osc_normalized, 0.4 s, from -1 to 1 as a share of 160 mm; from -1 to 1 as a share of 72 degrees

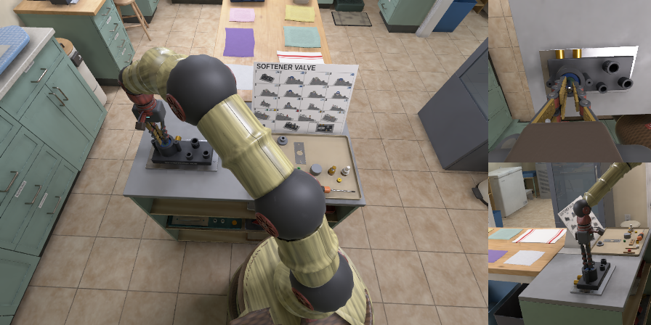R 670 294 124, 0 0 -100, -36 -93 0, 13. Camera 44 174 861, 49 -17 -86, -32 -95 0

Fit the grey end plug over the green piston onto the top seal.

[-0.001, -0.001, 0.034, -0.002, 0.001, 0.000, 0.63]
